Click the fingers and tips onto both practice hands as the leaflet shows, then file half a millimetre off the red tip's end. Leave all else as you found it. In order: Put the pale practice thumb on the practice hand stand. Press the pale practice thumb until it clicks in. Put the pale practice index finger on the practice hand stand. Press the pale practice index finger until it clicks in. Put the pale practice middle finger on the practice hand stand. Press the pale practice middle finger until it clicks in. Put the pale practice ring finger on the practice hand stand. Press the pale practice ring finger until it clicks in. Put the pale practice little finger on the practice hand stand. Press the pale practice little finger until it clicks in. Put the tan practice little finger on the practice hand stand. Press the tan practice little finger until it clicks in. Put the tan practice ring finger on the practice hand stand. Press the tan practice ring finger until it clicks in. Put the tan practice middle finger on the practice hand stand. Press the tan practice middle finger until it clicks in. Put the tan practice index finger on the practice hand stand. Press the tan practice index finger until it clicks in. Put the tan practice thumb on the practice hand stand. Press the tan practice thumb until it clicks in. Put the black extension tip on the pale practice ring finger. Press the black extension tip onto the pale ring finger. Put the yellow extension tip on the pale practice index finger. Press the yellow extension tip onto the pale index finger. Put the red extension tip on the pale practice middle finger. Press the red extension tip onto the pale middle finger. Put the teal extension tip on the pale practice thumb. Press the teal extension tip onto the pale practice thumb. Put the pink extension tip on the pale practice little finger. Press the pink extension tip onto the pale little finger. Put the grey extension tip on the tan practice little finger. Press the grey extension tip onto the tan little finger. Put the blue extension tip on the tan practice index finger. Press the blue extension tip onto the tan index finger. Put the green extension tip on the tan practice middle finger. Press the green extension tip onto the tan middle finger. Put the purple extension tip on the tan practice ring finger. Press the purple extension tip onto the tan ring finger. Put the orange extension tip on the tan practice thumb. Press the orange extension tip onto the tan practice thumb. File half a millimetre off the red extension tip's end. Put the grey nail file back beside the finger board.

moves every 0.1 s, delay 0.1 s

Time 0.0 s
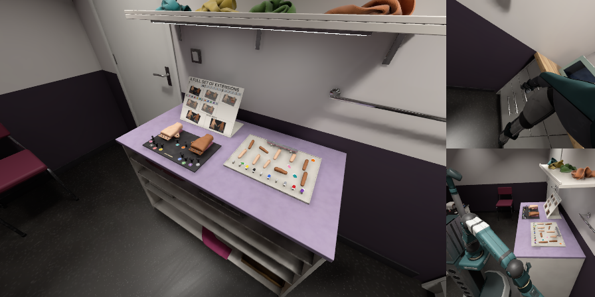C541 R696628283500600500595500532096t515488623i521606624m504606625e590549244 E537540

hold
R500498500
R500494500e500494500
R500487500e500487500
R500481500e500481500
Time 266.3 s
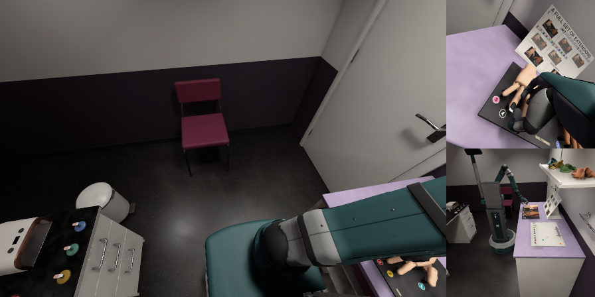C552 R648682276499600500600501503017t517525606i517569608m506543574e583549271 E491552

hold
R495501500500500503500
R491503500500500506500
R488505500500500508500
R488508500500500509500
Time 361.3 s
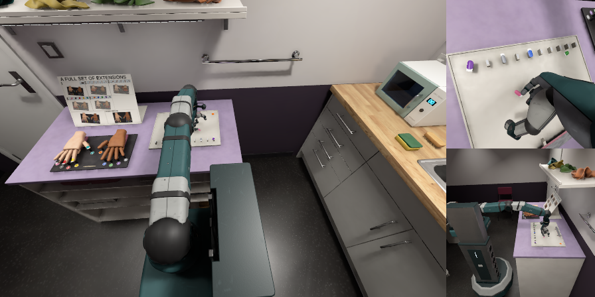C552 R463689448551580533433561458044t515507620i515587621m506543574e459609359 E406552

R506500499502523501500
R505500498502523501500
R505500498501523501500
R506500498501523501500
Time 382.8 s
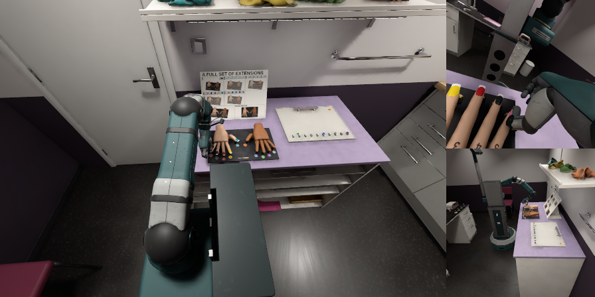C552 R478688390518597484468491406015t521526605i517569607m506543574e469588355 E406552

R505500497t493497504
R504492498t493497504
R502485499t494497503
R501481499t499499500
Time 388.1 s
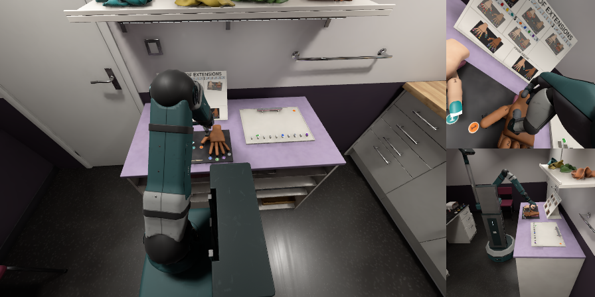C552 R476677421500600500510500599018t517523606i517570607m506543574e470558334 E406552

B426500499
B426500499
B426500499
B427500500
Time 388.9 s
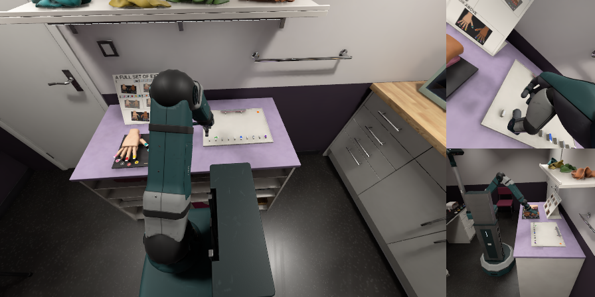C552 R476677421500600500510500599018t517523606i517570607m506543574e470558334 E406552

B436500499
B440500499
B444500500
B448500500
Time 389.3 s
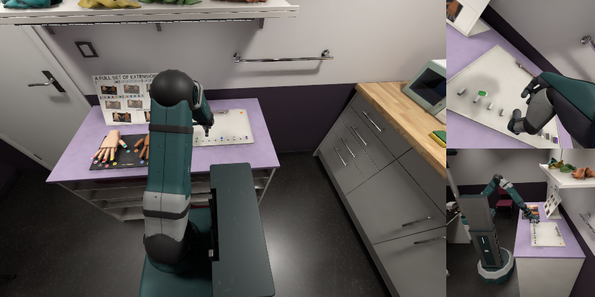C552 R476677421500600500510500599018t517523606i517570607m506543574e470558334 E406552

B452500500
B457500499
B463500499
B468500500
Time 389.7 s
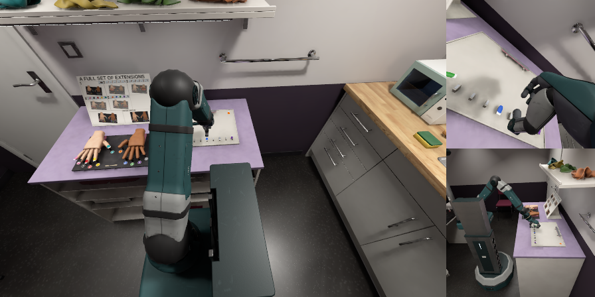C552 R476677421500600500510500599018t517523606i517570607m506543574e470558334 E406552

B473500500
B479500500
B485500500
B491500500
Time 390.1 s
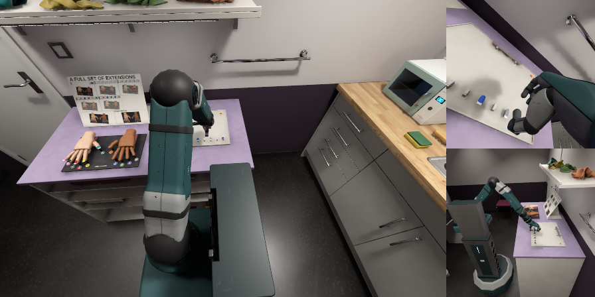C552 R476677421500600500510500599018t517523606i517570607m506543574e471558334 E406552

hold
hold
hold
hold
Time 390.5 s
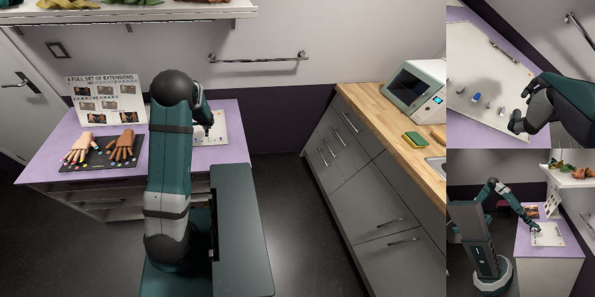C552 R476677421500600500510500599018t517523606i517570607m506543574e470558334 E406552

R500506499500498499500
R498513498500495497500
R496521496500492495500
R496526495500490494500
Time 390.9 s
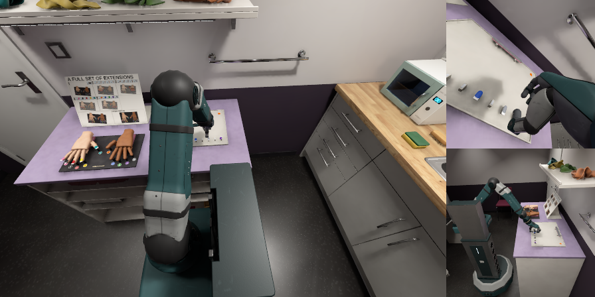C552 R476680420502600500507500600018t517523606i517570607m506543574e470559335 E406552

R497522496500492495500
R498514498500495497500
R499506499500497498500
hold
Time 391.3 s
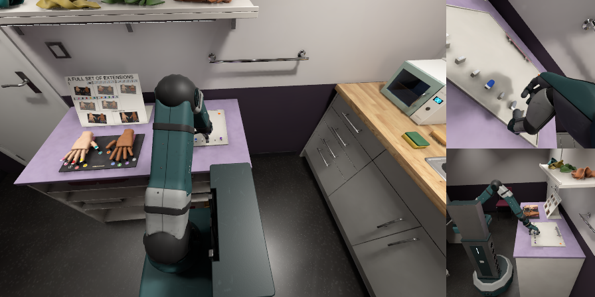C552 R475688419510600500496500600018t517523606i517570607m506543574e470564339 E406552

hold
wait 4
R503499502
R507499504500500499500
R511503507
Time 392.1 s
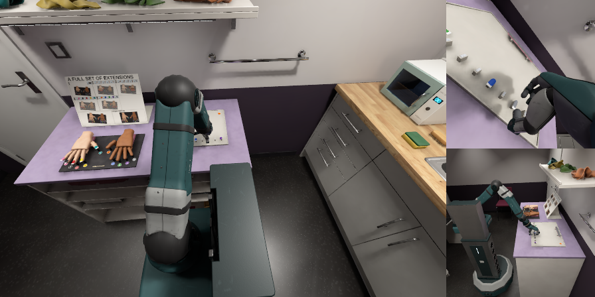C552 R476689419511599500495500600018t517523606i517570607m506543574e470564340 E406552

R513507508500500498500
R510510506
R506508504
R503505501
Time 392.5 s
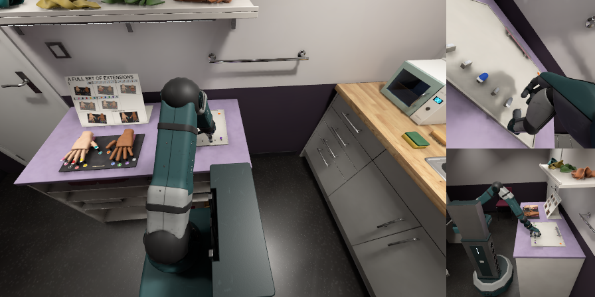C552 R480691422513599500495500600018t517523606i517570607m506543574e472567342 E406552

hold
hold
hold
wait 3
R497503501500497498500
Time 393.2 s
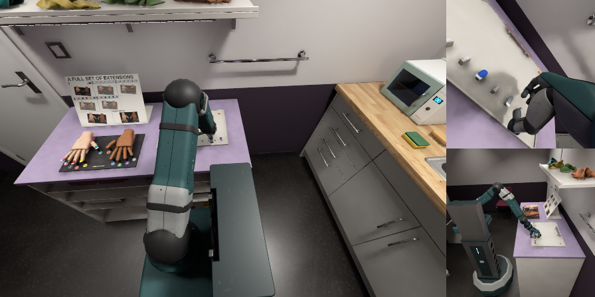C552 R480692422513599500495500600018t517523606i517570607m506543574e472568342 E406552

R495507503501494496500
R493511503501492495500
R494513502500492495500
R496510501500495497500
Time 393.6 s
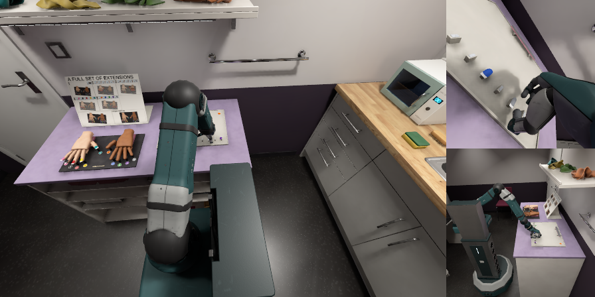C552 R479695423518598502487500599018t517523606i517570607m506543574e471570344 E406552

R498506501
hold
hold
Rt501505500i500496501
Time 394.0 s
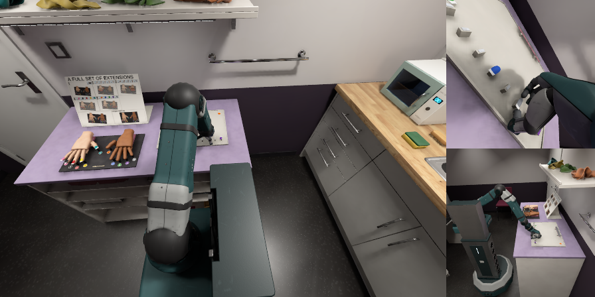C552 R478698424520598503483500599018t517523606i517570607m506543574e471572346 E406552

hold
Ri501496501
Rt500498500i501495501
hold
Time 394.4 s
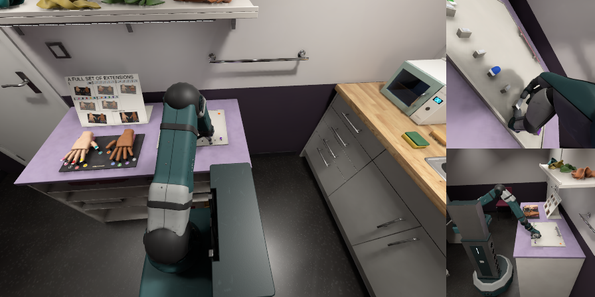C552 R478698424520598503483500599014t517526607i518566608m506543574e471572346 E406552

Ri500495500
Ri500495500
Ri500495500
Ri500495501
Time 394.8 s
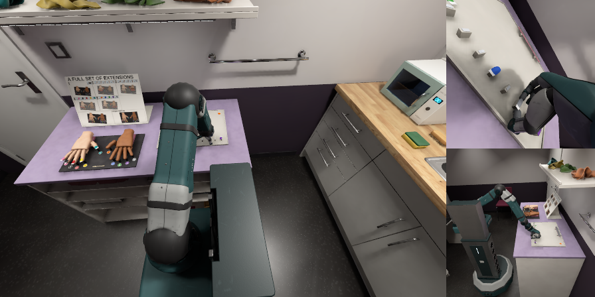C552 R478698424520598503483500599013t517524607i518560607m506543574e471572346 E406552

Ri500496501
Ri500496501
Ri501495500
R500501499t500502499i500499499
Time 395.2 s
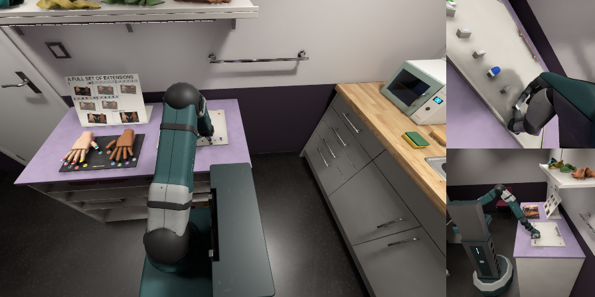C552 R478698424520598503483500599010t517524607i519555608m506543574e471572346 E406552

Rm500500498
R500500500t500503499i500500499m500500497
Ri500499500
R500500500m500500498
R501501500m500500498
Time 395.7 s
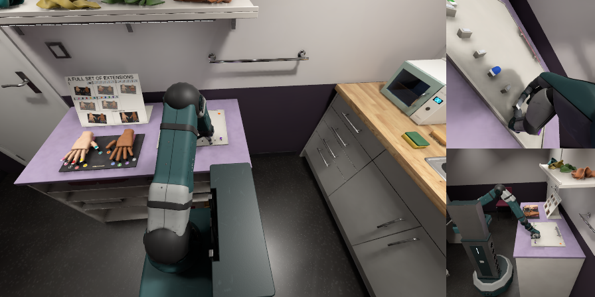C552 R478698424520598503483500599007t517526606i519553607m506543571e471572346 E406552

hold
hold
R500501500t501501500
hold
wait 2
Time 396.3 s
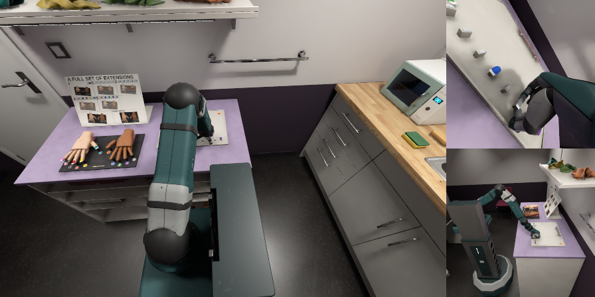C552 R478698424520598503483500599007t517527606i519553607m506543569e471572346 E406552

hold
Rt500499500
Rt500498500i500502500
Rt499495501i499505500
Rt499491500i498517500m500500501
Rt497490501i497520501m500500502
Rt500491500i498518500
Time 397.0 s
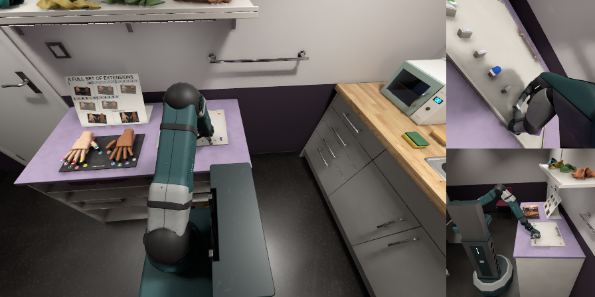C552 R478698424520598503483500599015t516522607i518559606m506543570e471572346 E406552

Ri499511500m500500503
Rt502503499i500500501m500500503
Rt501505499
Ri500496501
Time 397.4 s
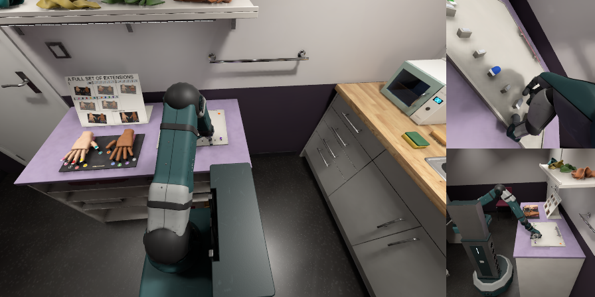C552 R478698424520598503483500599028t516517607i516576607m506543573e471572346 E406552

Rt501505500i501496500
hold
hold
Ri500497499
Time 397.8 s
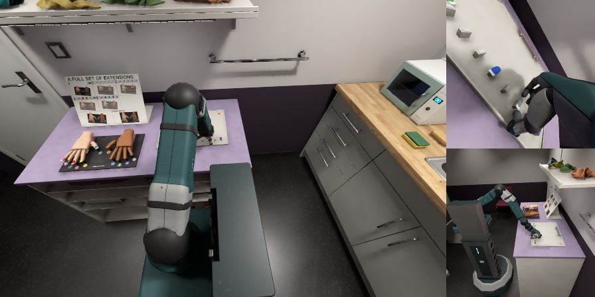C552 R478698424520598503483500599021t517522606i517572607m506543574e471572346 E406552

Rt500509497i501489496m500500498
Rt501517494i503482493m500500497
Rt500498501i499503502m500500501
hold
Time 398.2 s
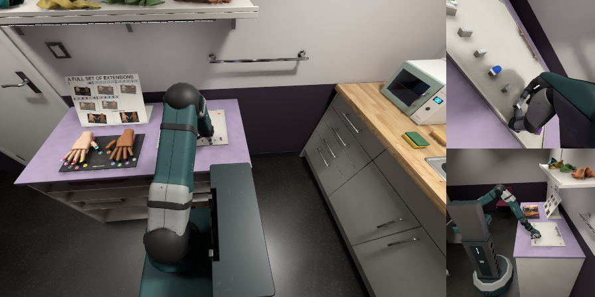C552 R478698424520598503483500599004t517532603i519558602m506543572e471572346 E406552

Rt500488503i498512504
hold
Rt500499500i499503501
hold
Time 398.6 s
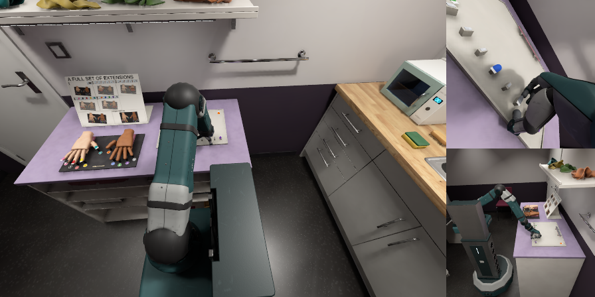C552 R478698424520598503483500599020t517522607i517570607m506543574e471572346 E406552

Rt500502500i499502502
hold
R501499500
R501496500
R501491500i500502501
R500484500i500500499
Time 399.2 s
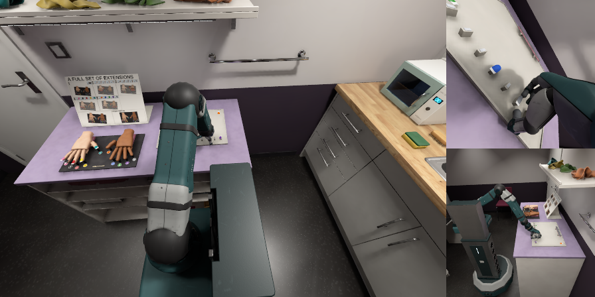C552 R478697424520598503483500599020t517523607i517572609m506543574e471572345 E406552

R500483500i500499499
R500487500
R500492500i500499500
hold
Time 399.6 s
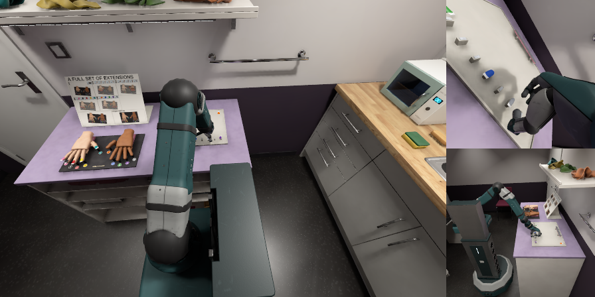C552 R478691424520598503483500599019t517523607i517571608m506543574e471568342 E406552

hold
hold
hold
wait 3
R501499498500503502500
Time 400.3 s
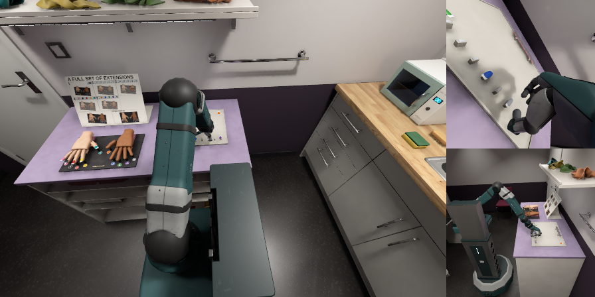C552 R478690424520598503483500599019t517523607i517571608m506543574e471567342 E406552

R501498496500505504500
R501497495500506505500
R501498495500506505500
R501499497499504503500
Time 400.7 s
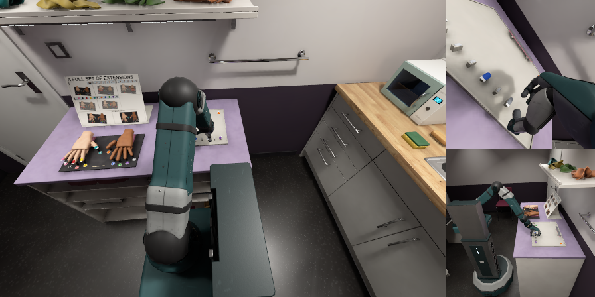C552 R478689422515599502491500600019t517523607i517571608m506543574e471566341 E406552

hold
hold
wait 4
R498503501500501501500
R496507502500502502500
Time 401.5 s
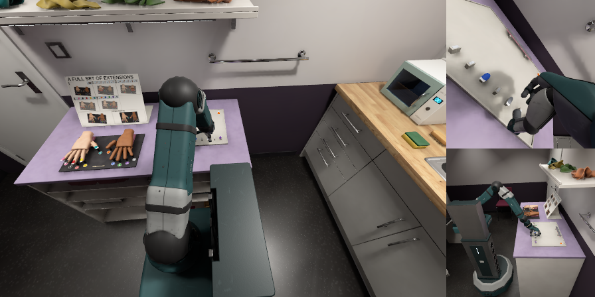C552 R478689421514599501493500600019t517523607i517571608m506543574e471566341 E406552

R494511502500503503500
R494512502500503503500
R496510501
R498506501
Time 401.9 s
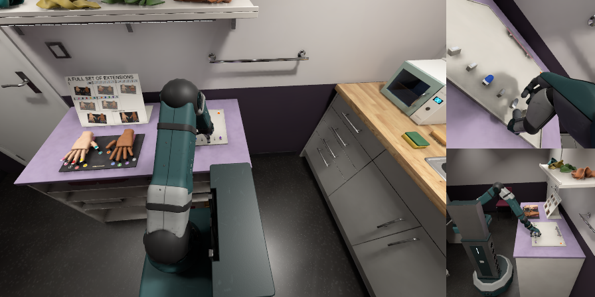C552 R476694422510600500497500600019t517523607i517571608m506543574e471569343 E406552

hold
hold
hold
Rt501505500i501495500
hold
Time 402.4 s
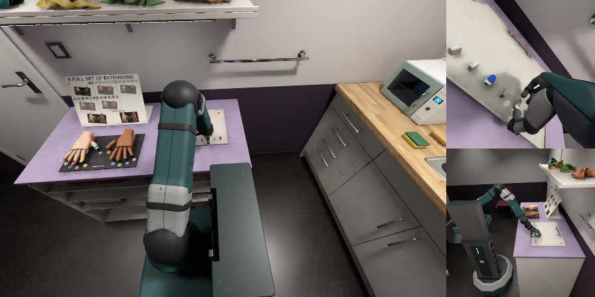C552 R475695423509600500497500600019t517523607i517571608m506543574e470570344 E406552

Ri500495500
Rt500502500i500495500
Ri501495500
Ri501497500
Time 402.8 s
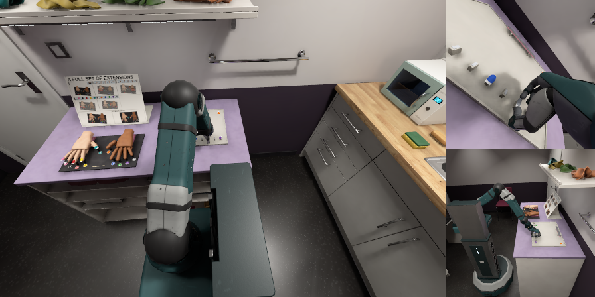C552 R475695423509600500497500600011t518528607i518564608m506543574e470570344 E406552

Rt500499499i500499499m500500499
Rm500500497
Rt500502499i500497499
Rm500500497
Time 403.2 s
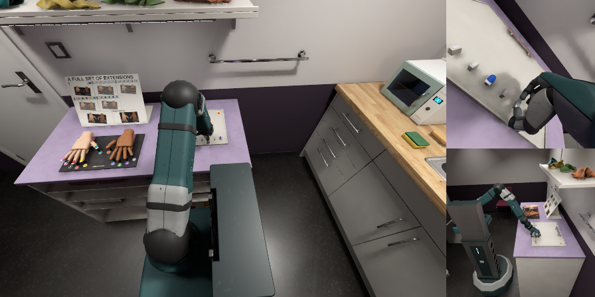C552 R475695423509600500497500600011t517527606i518563608m506543572e470570344 E406552

Rm500500498
Rm500500498
hold
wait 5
R500498500
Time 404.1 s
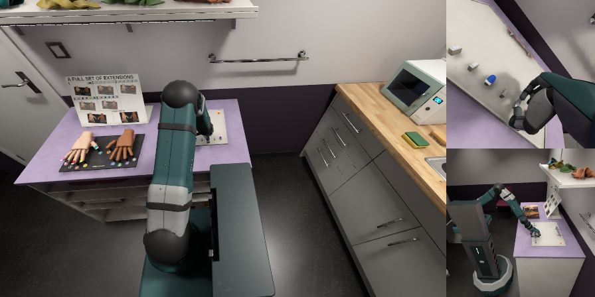C552 R475695423509600500497500600010t517529606i518563608m507543569e470570344 E406552

R500494500
R499488499
R497482499
R488474496500498500500
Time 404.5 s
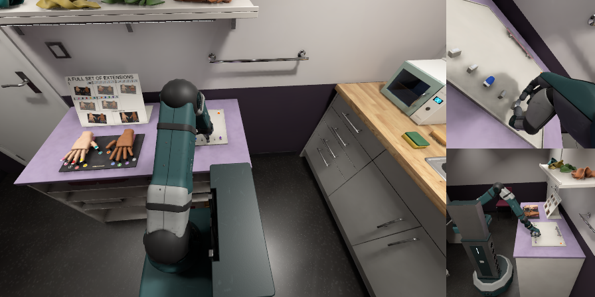C552 R475691422509600500497500600009t517529606i518562608m507543569e470566341 E406552

R476470492500496501500
R460472487500494501500
R447479483499492502500
R437488480499490502500
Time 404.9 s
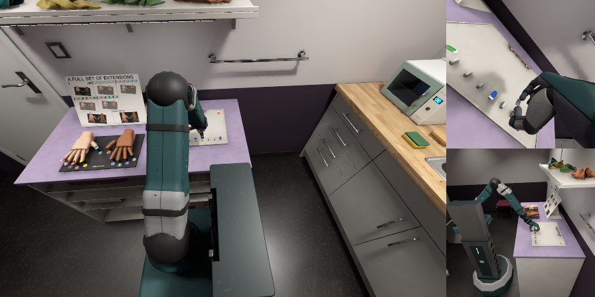C552 R465681419509600501491500600009t517529606i518562608m507543569e465559335 E406552

R432496479499489502500
R430500478499489503500
R429501477498489503500
R428501477498489503500
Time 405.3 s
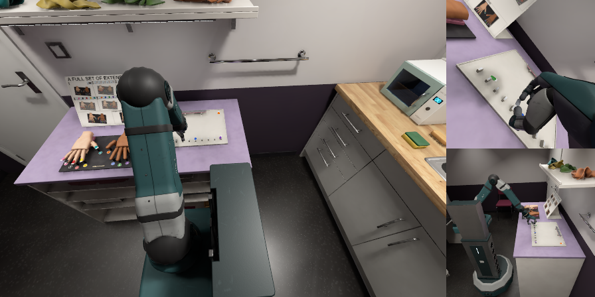C552 R435678409505600501474500597009t517529606i518562608m507543569e452555329 E406552

R428500478499488503500
R427500477499488503500
R428501477498489503500
R430504478498489502500
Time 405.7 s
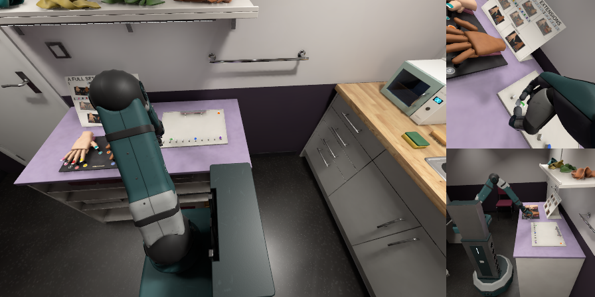C552 R409678401502600500460501592009t517529606i518562608m507543569e443555326 E406552

R435508479498490502500
R446513482499492502500
R458517486500493501500
R473516491500496501500
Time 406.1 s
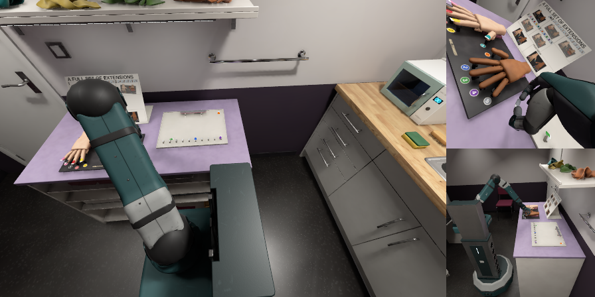C552 R383681393500600498447502585009t517529606i518562608m507543569e432559325 E406552

R486512494500498501500
R495506497
R498502499
hold
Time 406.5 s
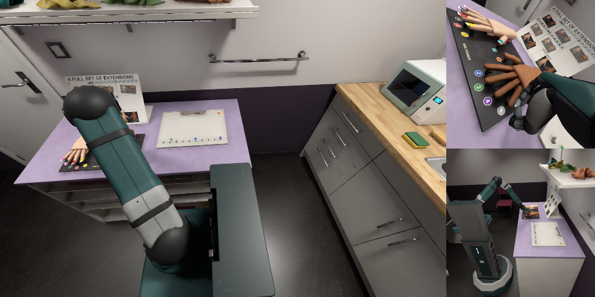C552 R376686390500600498443502582009t517529606i518562608m507543569e427563327 E406552

hold
hold
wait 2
R499501498499502501500t501501500
R498502496499504503500
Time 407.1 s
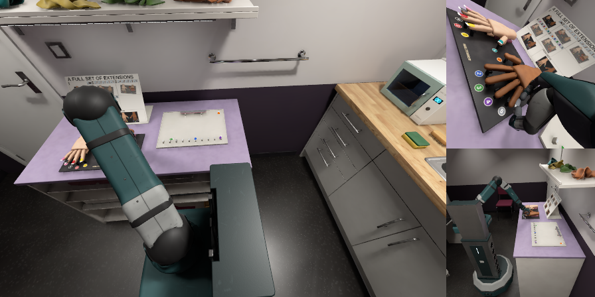C552 R376686390500600498443502582009t517529606i518562608m507543569e427563327 E406552

R498503495499504504500
R498502495499504503500m500500501
hold
hold
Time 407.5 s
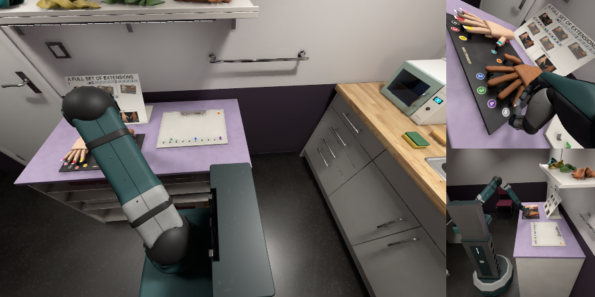C552 R375687388494600496448501586009t518529607i518562608m507543570e426563326 E406552

hold
hold
Rm500500501
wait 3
R501500500
hold
hold
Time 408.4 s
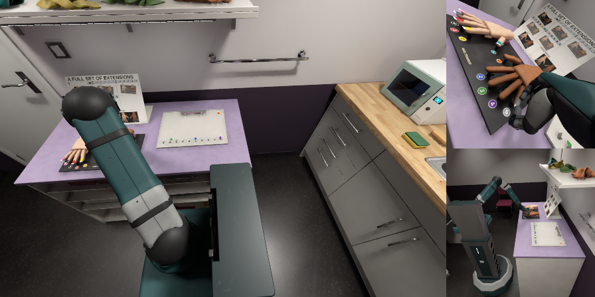C552 R375687388494600496448501586009t518529607i518562608m507543571e426563326 E406552

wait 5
Rt499500500i500499500
Rt499500500i500499500
Rt500498500i500502500
Rt500495502i499505500
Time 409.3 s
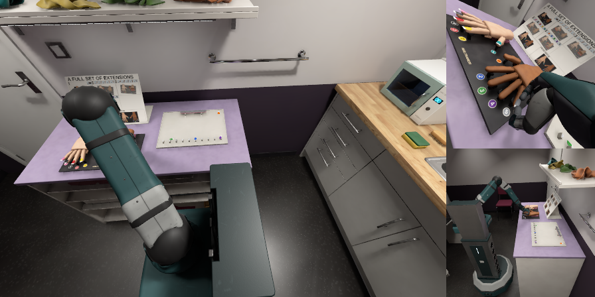C552 R375687388494600496448501586009t518529607i518562608m507543571e426563326 E406552

Rt500495500i499507500m500500501
Rt499498499m500500502
Rm500500502
Rm500500502
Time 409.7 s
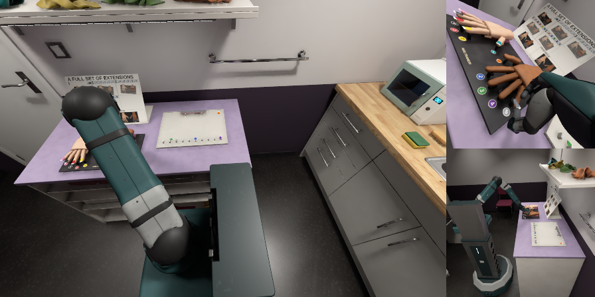C552 R375687388494600496448501586016t517525606i517569608m507543573e426563326 E406552

hold
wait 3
R500498500
R500496500
R502491500500501500500
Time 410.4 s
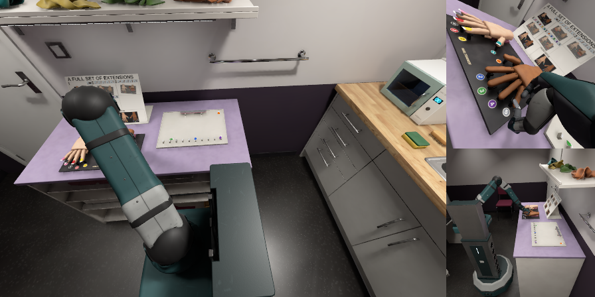C552 R375687388494600496448501586016t517525606i517569608m507543574e426563326 E406552

R504488500
R505488499
R505492499500501500500
R503495500
